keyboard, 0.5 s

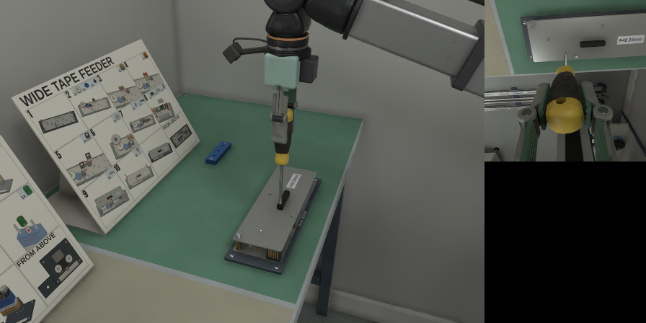R 69 329 682, 0 100 0, 38 0 93, 32. Base. Camera 561, 0 50 87, 100 0 0

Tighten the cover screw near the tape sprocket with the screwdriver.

> a50 f1 s30 q19 x32
